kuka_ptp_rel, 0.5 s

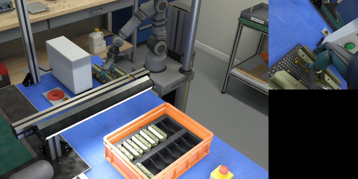R joints 13 -5 -3 138 22 22 -35, 386 -55 59, -16 1 -99, 99 1 -16, 36, tips 14 16 104, 16 64 105, 4 64 105. Torso joints 511. Base. Camera 1271 1124 1051, -55 -59 -59, -75 66 3

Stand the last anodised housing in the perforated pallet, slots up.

GRIP(43.6)
SET_thumb({thumb_x -2.3, thumb_y -37.5, thumb_z 12.1})
SET_index({index_x -0.6, index_y 23.8, index_z 6.1})
SET_middle({middle_x -0.7, middle_y 14.8, middle_z 3.2})
